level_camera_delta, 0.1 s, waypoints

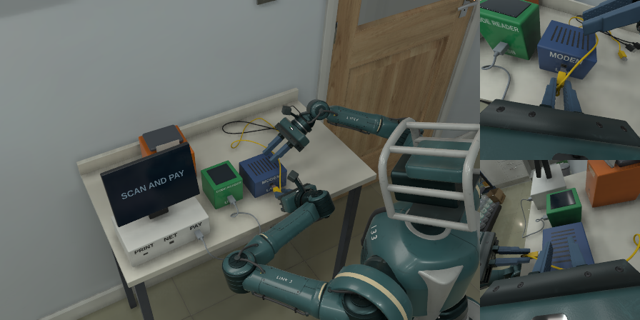R 77 1068 1165, -73 54 -42, -50 0 86, 30. L 109 1133 1058, -47 54 70, 84 3 54, 15. Base. Camera 1182, -1 68 73, 100 2 0

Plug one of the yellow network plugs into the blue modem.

R500504500 L500500500499500500485 B500501500
